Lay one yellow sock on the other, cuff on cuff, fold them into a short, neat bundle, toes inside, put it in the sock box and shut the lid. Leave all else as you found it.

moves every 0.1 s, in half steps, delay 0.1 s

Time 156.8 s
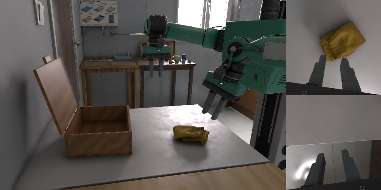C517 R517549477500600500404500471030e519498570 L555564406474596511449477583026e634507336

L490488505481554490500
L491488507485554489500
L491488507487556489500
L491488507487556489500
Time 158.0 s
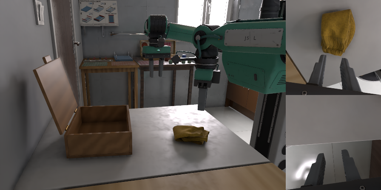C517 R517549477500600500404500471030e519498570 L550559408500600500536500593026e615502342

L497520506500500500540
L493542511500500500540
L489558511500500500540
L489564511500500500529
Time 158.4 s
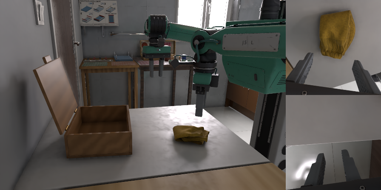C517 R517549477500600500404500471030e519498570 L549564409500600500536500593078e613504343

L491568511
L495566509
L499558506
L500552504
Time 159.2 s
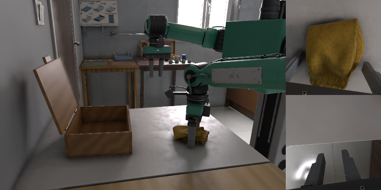C517 R517549477500600500404500471030e519498570 L546588411500600500536499593107e608515345

L502502502
hold
hold
L502500502502500500460
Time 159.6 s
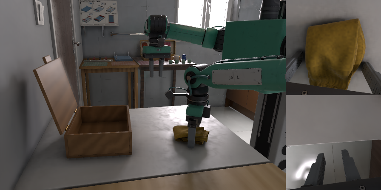C517 R517549477500600500404500471030e519498570 L546588411500600500536500593107e608516345

L502500502502500500460
L502500504502500500460
L502500504502500498490
L502500504500500498490
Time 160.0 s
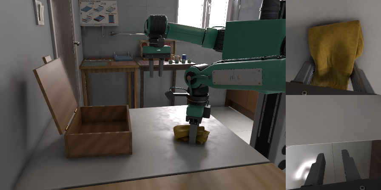C517 R517549477500600500404500471030e519498570 L546588411499600500536500593055e609516344

L502502502500500500490
L502502502502500500490
L502500500502500500490
L502502502500500500490
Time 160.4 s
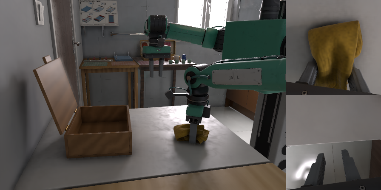C517 R517549477500600500404500471030e519498570 L546588411500600500536500593045e608516344

L502502502500500500490
L500502498500500498490
L500500498502500498490
L502502500500500500490
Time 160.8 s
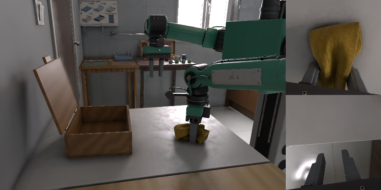C517 R517548477500600500404500471030e519498570 L546588412500600500537500593043e608516345

L502502498500498500490
L502502502500500500490
L502502504500500500490
L502502502502500500490
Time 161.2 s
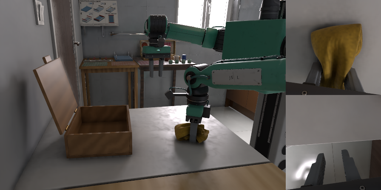C517 R517549477500600500404500471030e519498570 L546588411500600500536500593023e608516344

L502500502502500498490
L502502502500500498490
L502502502500500500491
L502502502500500500492
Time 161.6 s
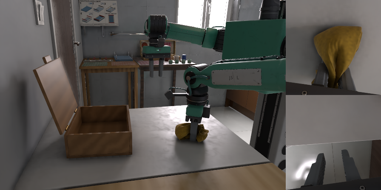C517 R517549477500600500404500471030e519498570 L546588411500600500536500593013e608516345

L502502502500500500494
L502500502500500500494
L502500502500500500494
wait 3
L502470502
L502438502
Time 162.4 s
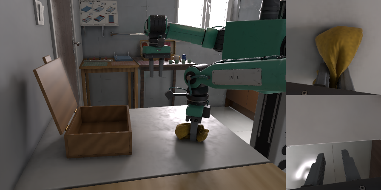C517 R517549477500600500404500471030e519498570 L546588411500600500536500593012e608516344

L496408502
L486396503500498500500e493452507
L458402504500492500500
L426418503500486500500
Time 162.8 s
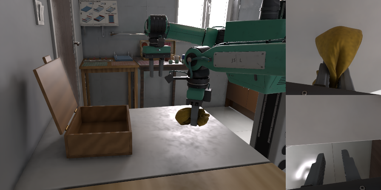C517 R517548477500600500404500471030e519498570 L545572411500600500535500594012e609509344

L406450505500482498500
L394470506500480500500e427486551
L388484505498480502500e427490555
L386490505498480502500e429494559
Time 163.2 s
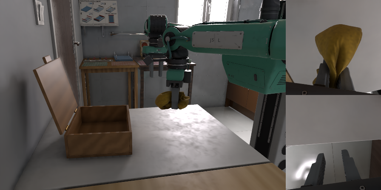C517 R517549477500600500404500471030e519498570 L526559412501600501524499597012e597503352

L386496505498478502500
L386500505498478502500
L386502505498478502500
L386506505498478502500e430510589
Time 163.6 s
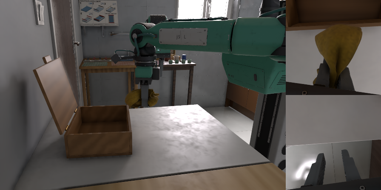C517 R517549477500600500404500471030e519498570 L502558412501600501509499600011e582503365

L386508505498478502500e430510603
L392508504498478502500e431516615
L412506503498482502500e444518610
L436504500498486504500
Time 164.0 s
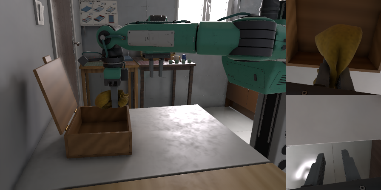C517 R517549478500600500404500471030e519498570 L478559413501600501494499600011e567505386

L468502499
hold
hold
L504500498500498500500
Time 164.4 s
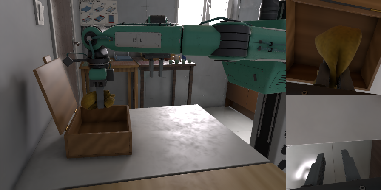C517 R517549478500600500404500471030e519498570 L469560413500600501489499599011e561506397

hold
hold
hold
hold
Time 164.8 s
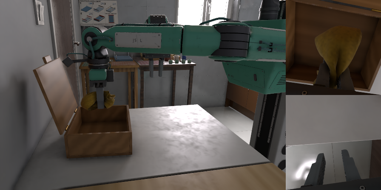C517 R517549478500600500404500471030e519498570 L469560413500600501488499599011e561507397

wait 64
L502518500500498500500
L502542498
L502562500
L504570500
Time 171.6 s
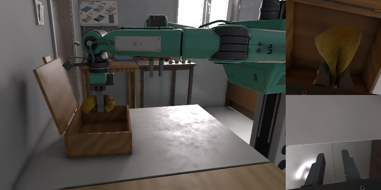C517 R517549478500600500404500471030e519498570 L468565413500600501488499599011e561509397

L504568500
L504562500
L502546500
L504532500e495516515
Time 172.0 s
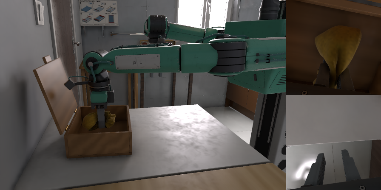C517 R517549478500600500404500471030e519498570 L468579413500600501488499599011e560517398

L504514500
hold
L504498502500498500500
hold
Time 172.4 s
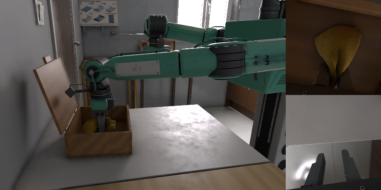C517 R517549478500600500404500471030e519498570 L468584412500600501488499599011e560519398

hold
hold
hold
L504496500
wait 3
L504498500500500500540
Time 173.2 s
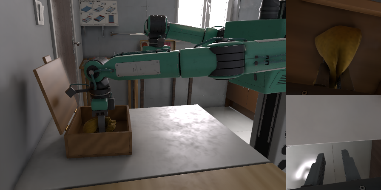C517 R517549478500600500404500471030e519498570 L468584413500600501487499599011e560519398

L504496500500500500540
L504496500500498500540
L504496500500498502540
L504498500500500502538
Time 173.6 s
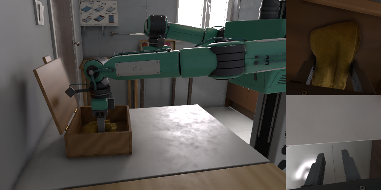C517 R517549478500600500404500471030e519498570 L468584413500600501487499599068e560519398

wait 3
R502498500
hold
hold
L502470500
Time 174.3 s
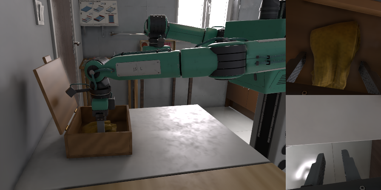C517 R517549478500600500404500471030e519498570 L469584412500600501487499599095e561519397

L502438500
L502406500498500502500
L500392500499500506500e504442498
L492380501498500518500e514434479
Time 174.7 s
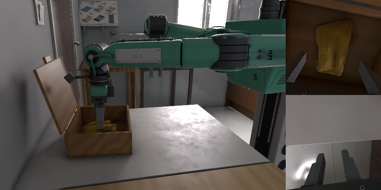C517 R517549478500600500404500471030e519498570 L468570412498600500487500599095e561513396

L486386499497500528500
L482396496496500537500
L478408496496500543500
L476416496496500545500
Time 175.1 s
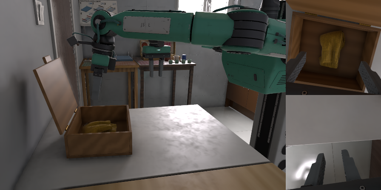C517 R517548478500600500404500471030e519498570 L465547412477597497487500599095e566500388

L476424498496500545500e530470461
L474428499496500547500e527474465
L472430497496500547500e521482472
L470432497496502545500e518488478
